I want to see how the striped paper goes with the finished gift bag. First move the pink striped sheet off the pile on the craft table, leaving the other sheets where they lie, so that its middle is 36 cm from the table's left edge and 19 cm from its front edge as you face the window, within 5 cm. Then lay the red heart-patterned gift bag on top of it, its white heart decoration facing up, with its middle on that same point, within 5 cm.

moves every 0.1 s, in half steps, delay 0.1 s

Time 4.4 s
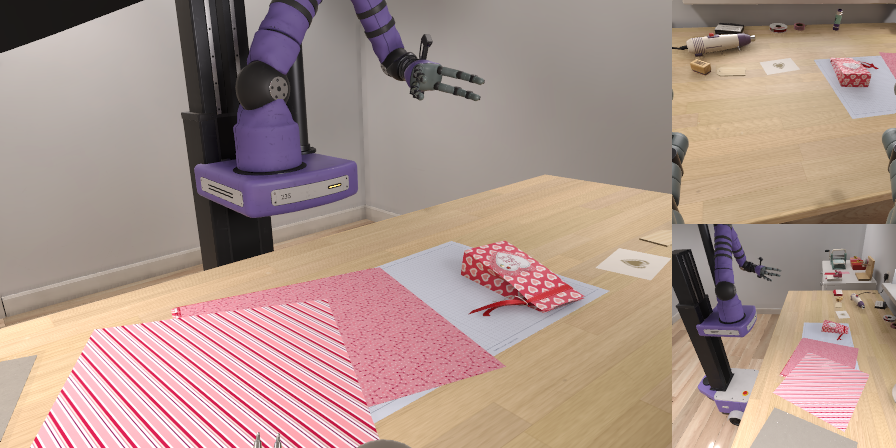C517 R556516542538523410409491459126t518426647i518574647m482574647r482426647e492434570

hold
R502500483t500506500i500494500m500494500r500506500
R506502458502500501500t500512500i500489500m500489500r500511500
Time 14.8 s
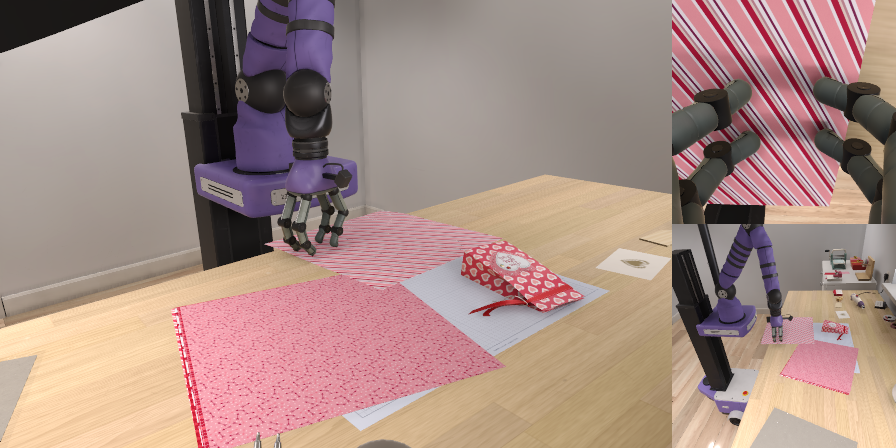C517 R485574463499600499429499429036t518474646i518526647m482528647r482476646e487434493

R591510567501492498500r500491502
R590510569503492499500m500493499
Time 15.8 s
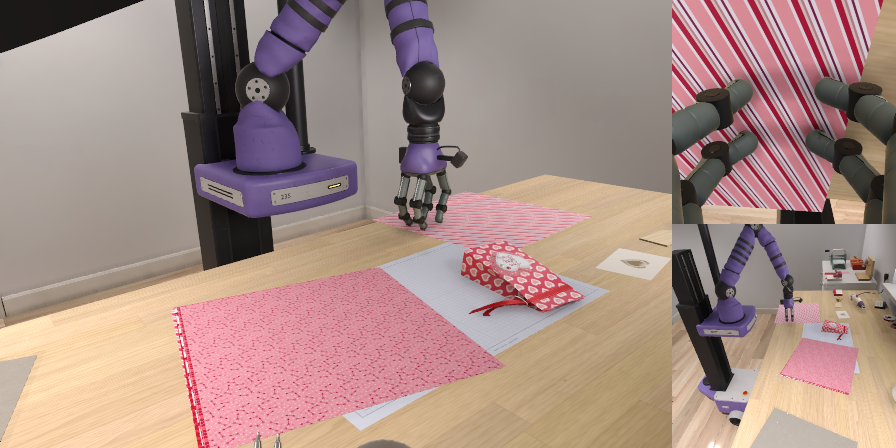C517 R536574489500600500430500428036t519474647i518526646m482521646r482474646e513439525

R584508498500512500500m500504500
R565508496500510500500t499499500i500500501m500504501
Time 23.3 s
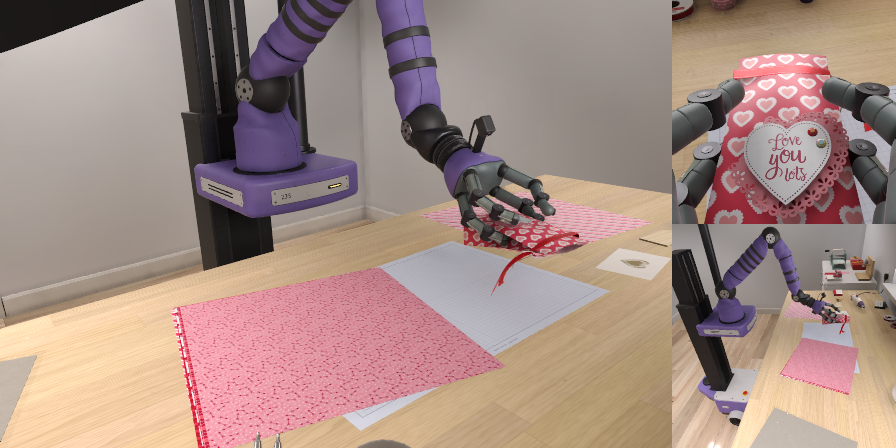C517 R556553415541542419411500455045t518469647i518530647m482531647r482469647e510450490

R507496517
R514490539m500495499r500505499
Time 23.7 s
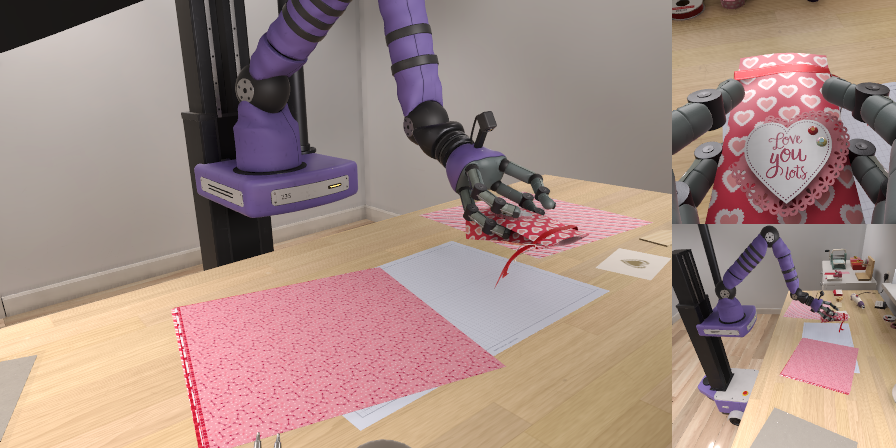C517 R558552421541542419411500455045t518469647i518531647m482531647r482469647e511449493

R534482587
R536484595500498500500
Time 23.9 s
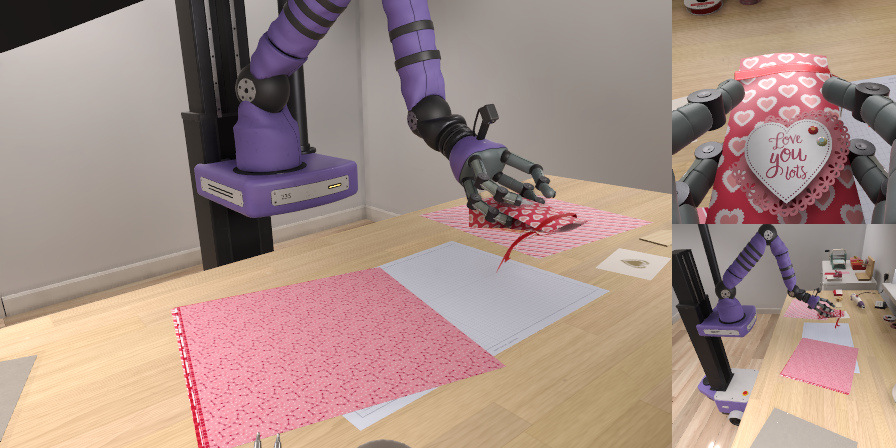C517 R561550430542542420411500454045t518469647i518531647m482530647r482470647e512447498

R536486595
R536488595
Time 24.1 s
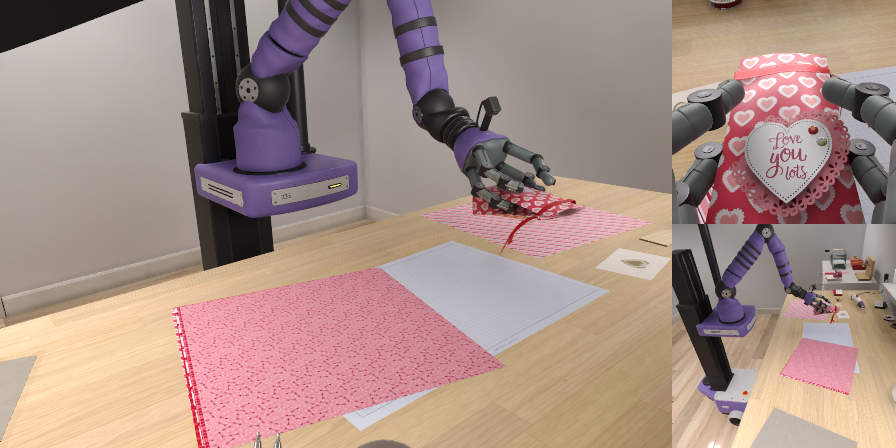C517 R565549440542542420412500453045t518469647i518531647m482530647r482470647e513445504

R539492599499498502500
R539494599
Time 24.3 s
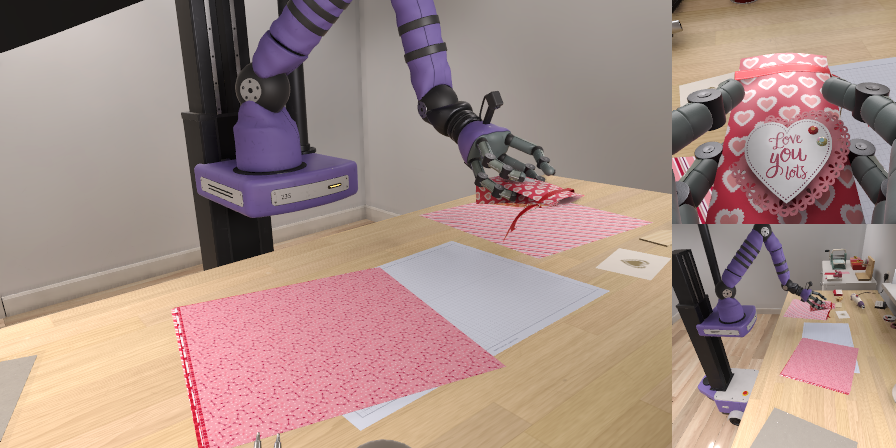C517 R570547451543542420412500453045t518469647i518531647m482530647r482470647e514443511

R537498598500498500500
R537502598
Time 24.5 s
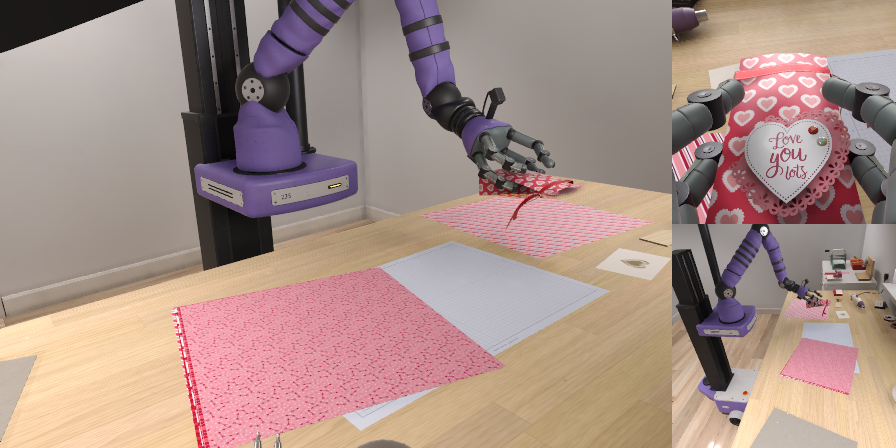C517 R574547462543542420412500452045t518469647i518531647m482530647r482470647e516443517

R539504599500498500500
R538508596500498500500
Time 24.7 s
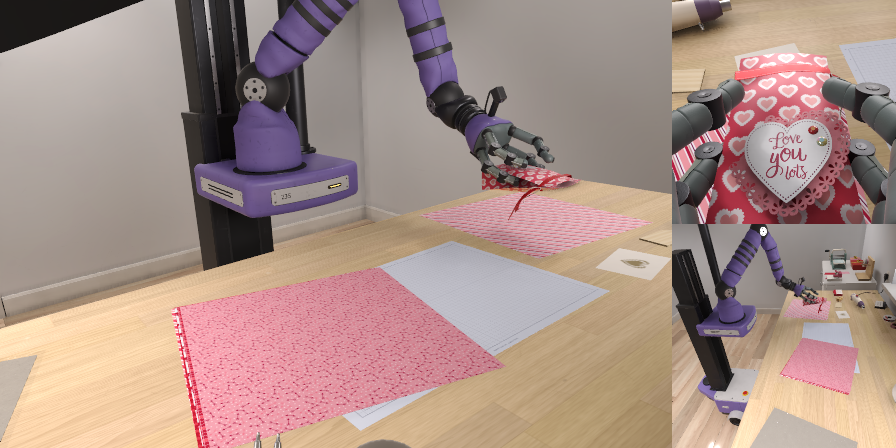C517 R578547473544542421412500452045t518469647i518531647m482530647r482470647e518444523

R534520587504498502500r500504499
R529536574505498503500
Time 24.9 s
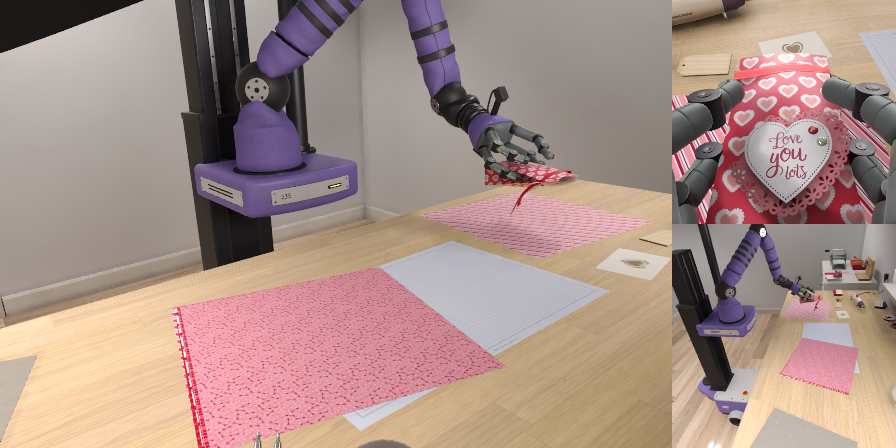C517 R582549484544543421413500451045t518469647i518531647m482530647r482470647e520445528

R521548547509498505500
R512554524512500506500
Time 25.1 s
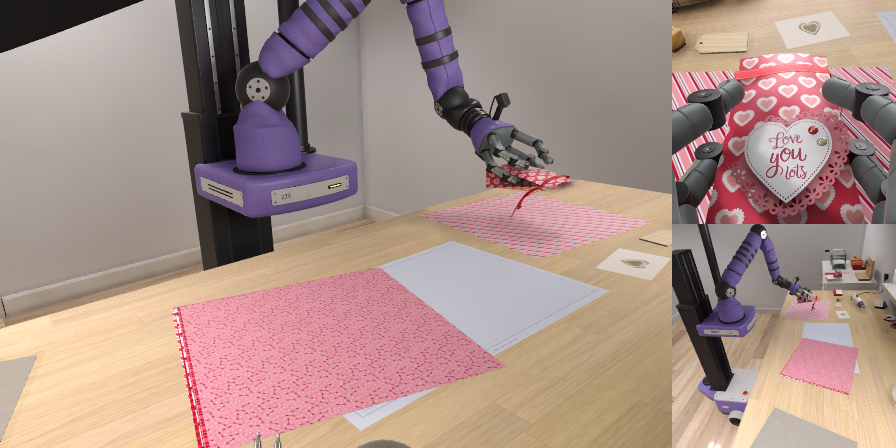C517 R585553491544545423413500450045t518469647i518531647m482530647r482470647e523448532

R505554507512500506500
R502552501512500506500
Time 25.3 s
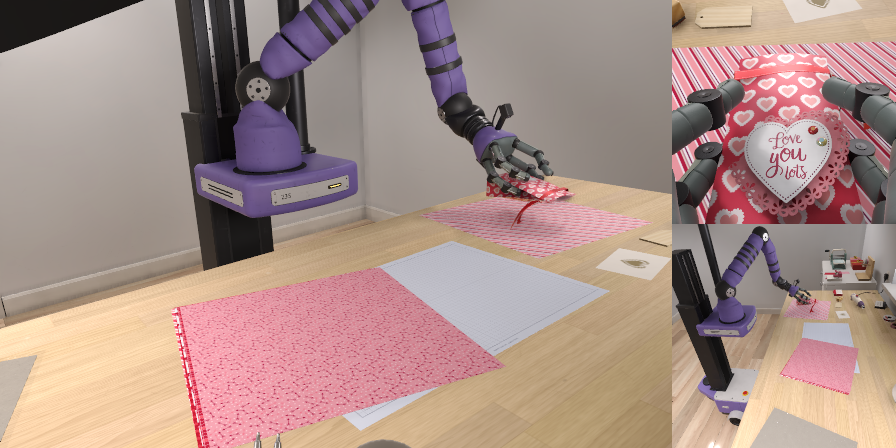C517 R586560493542550425413500451045t518469647i518531647m482530647r482470647e526451532

R501544498511500506500m500496499
R499536497509498505500
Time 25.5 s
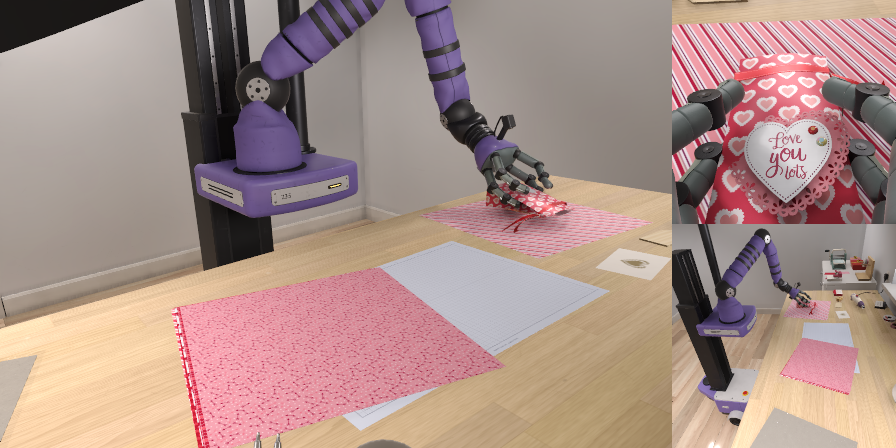C517 R586566493541554427413500451045t518469647i518531647m482530647r482470647e528454531

R501520498
R500506500502500501500
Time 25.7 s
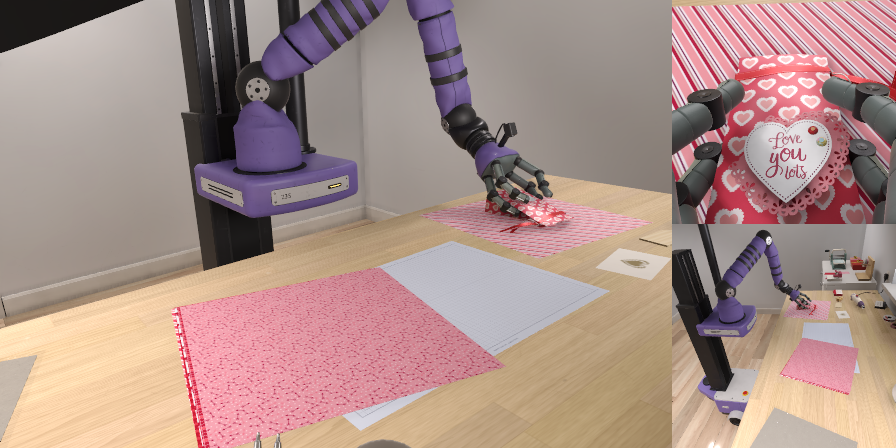C517 R586569493541557429413500450045t518469647i518531647m482531647r482469647e530456529

hold
R500500500
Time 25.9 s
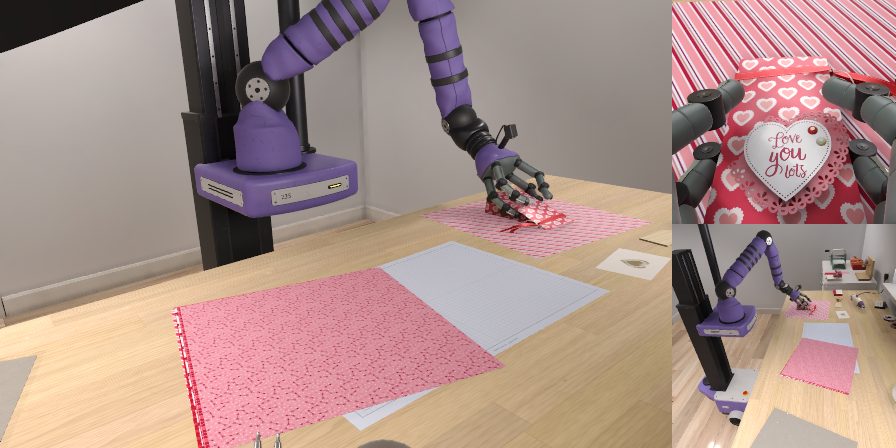C517 R586569493541557429413500450045t518469647i518531647m482531647r482469647e530456529

Rt500498500i500502500m500496499r500503499
Rt500493500i500507500m500503499r500497499
Rt500488500i500513500m500510500r500489500
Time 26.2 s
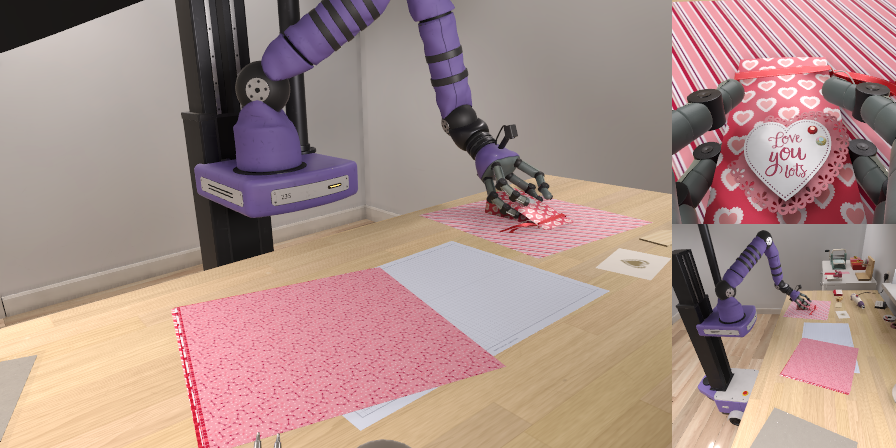C517 R586570493541557429413500450046t518469647i518531647m482531647r482469646e530456529

Rt500484500i500517500m500518500r500482500
Rt500483500i500518500m500523500r500478500
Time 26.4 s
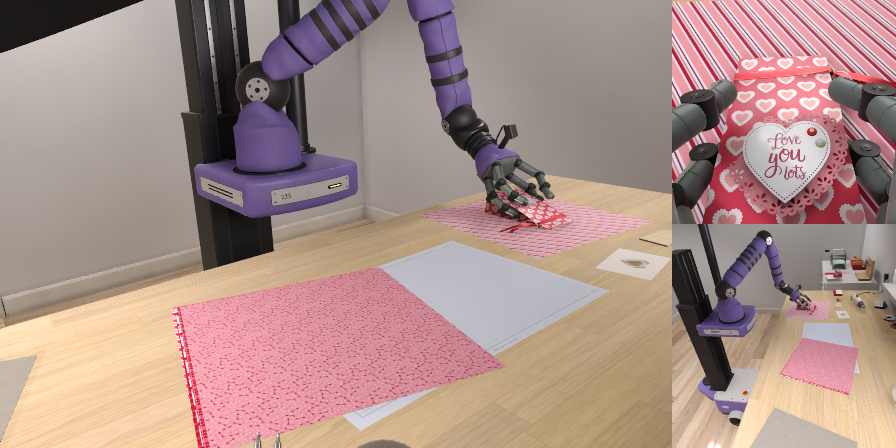C517 R586569493541557429413500450058t518463647i518537647m482535646r482465646e530456529

Rt500485500i500516500m500518500r500482500
Rr500490500
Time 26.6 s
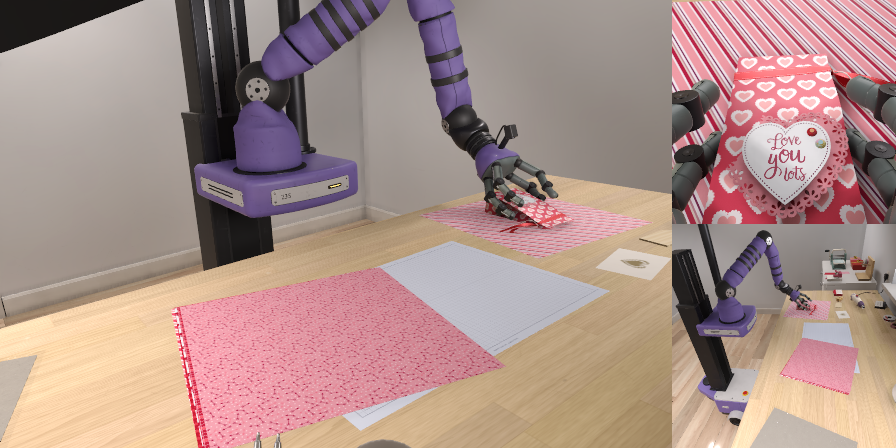C517 R586569493541557429413500450080t518452647i518548647m482548647r482452647e530456529

hold
hold
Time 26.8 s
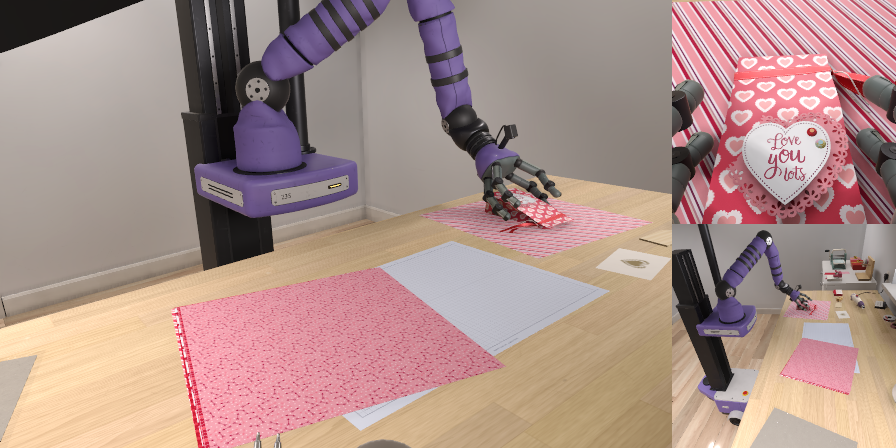C517 R586569493541557429413500450097t518444647i518556647m482557647r482443647e530456529

hold
R500498500
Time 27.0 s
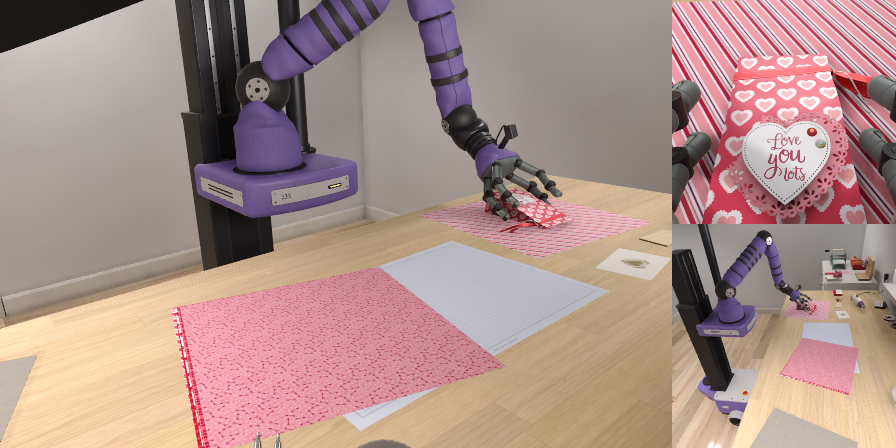C517 R586569493541557429413500450099t518443647i518558647m482558647r482442647e530456529

R500484500
R499464502
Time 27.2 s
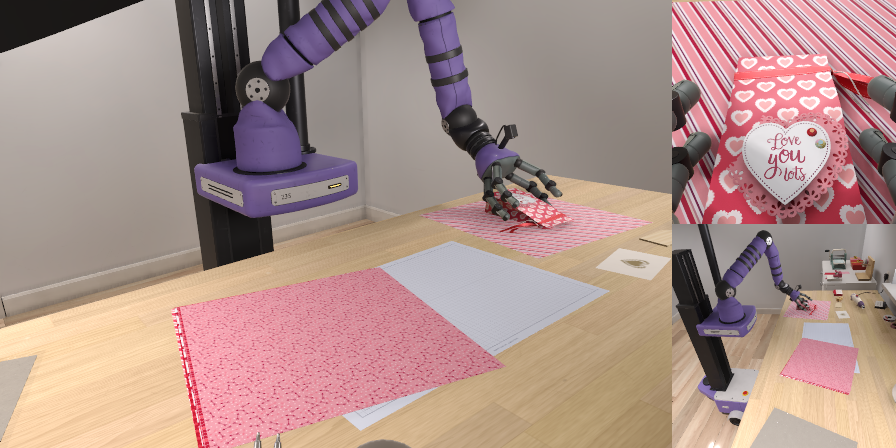C517 R586569493541557429413500450099t518443647i518558647m482558647r482442647e530456529

R496444503
R495428504
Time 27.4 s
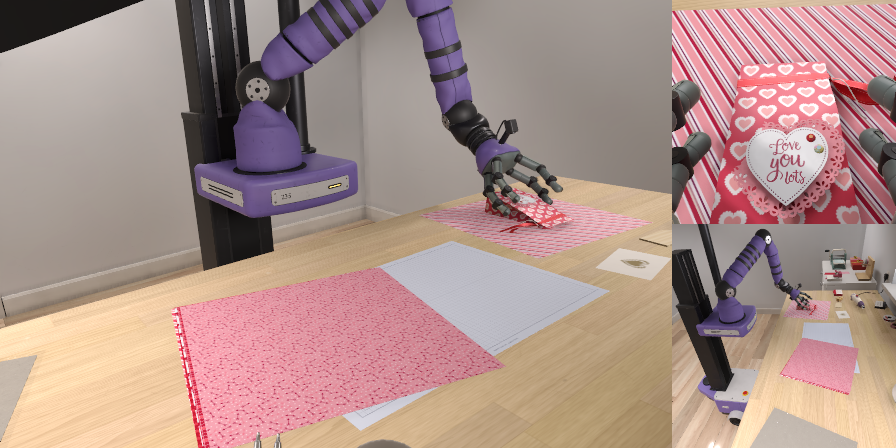C517 R586566493541557429413500450099t518443647i518558647m482558647r482442647e528454529

R494416511
R491408518
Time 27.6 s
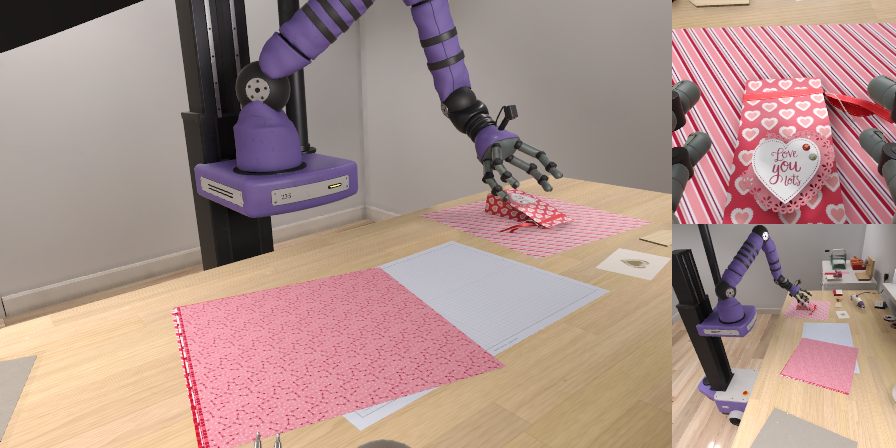C517 R586558493541557429413500450099t518443647i518558647m482558647r482442647e523448530

R487412520
R487420520
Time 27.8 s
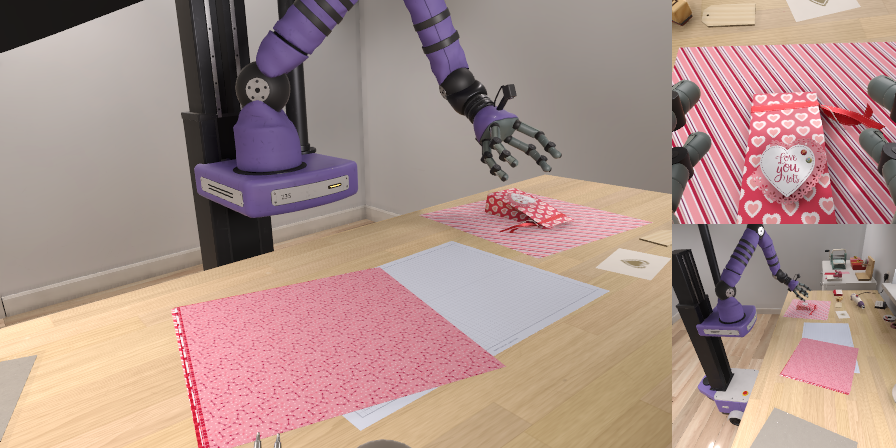C517 R585548495541557429413500450099t518443647i518558647m482558647r482442647e516441531

R491434518
R494450512
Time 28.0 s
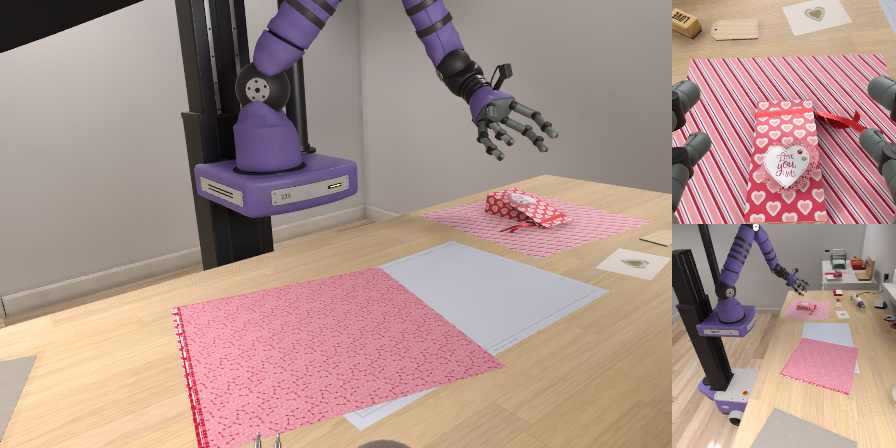C517 R583539497541557429413500450099t518443647i518558647m482558647r482442647e509436532

R496472507
hold
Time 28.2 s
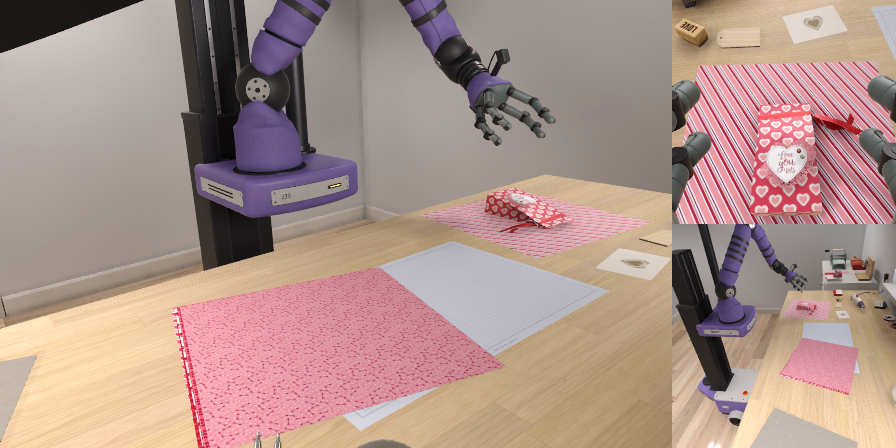C517 R582533499541557429413500450099t518443647i518558647m482558647r482442647e505433532

hold
hold
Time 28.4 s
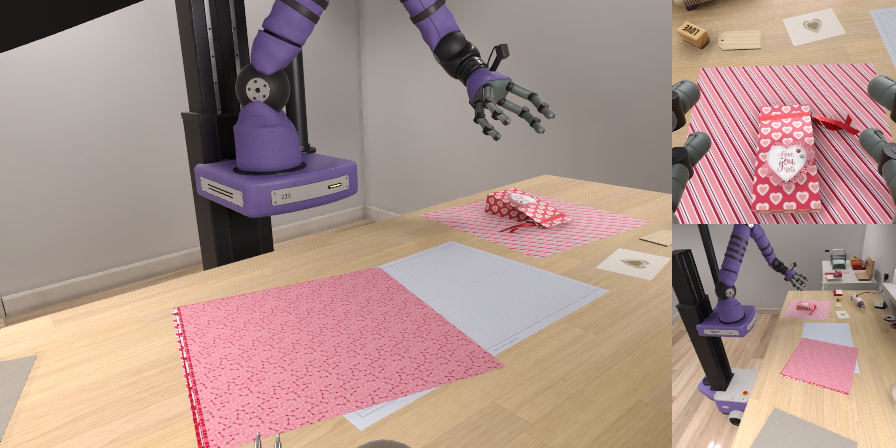C517 R582532499541557429413500450099t518443647i518558647m482558647r482442647e504432532

hold
hold
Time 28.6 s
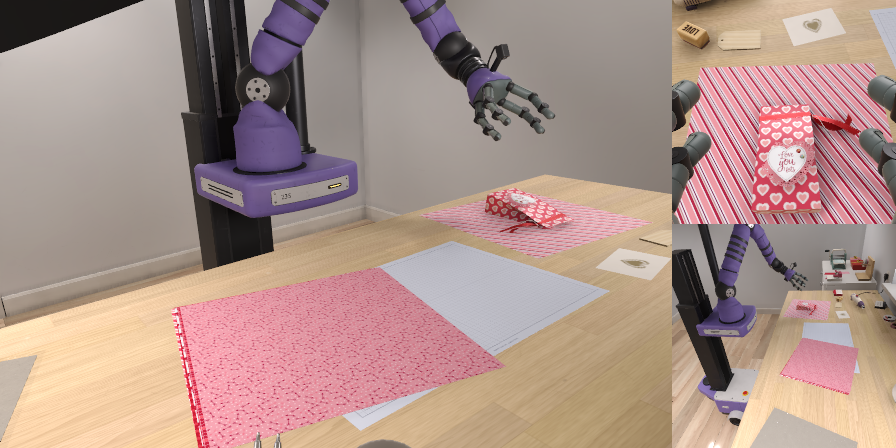C517 R582532499540557429413500450099t518443647i518558647m482558647r482442647e504432532

hold
hold
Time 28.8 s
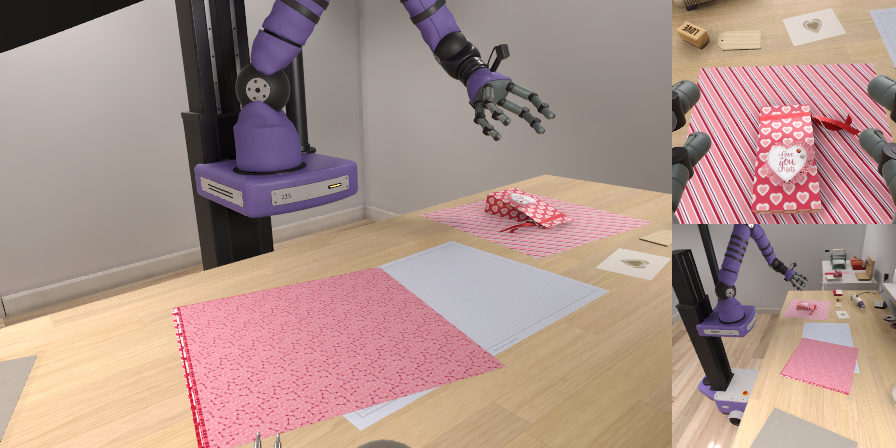C517 R582532499540557429413500450099t518443647i518558647m482558647r482442647e504432532

hold
hold
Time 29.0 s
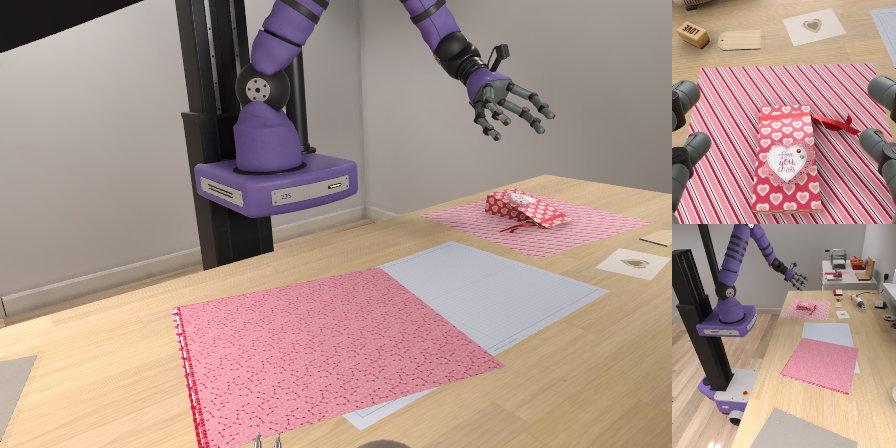C517 R582532499541557429413500450099t518443647i518558647m482558647r482442647e504432532

done
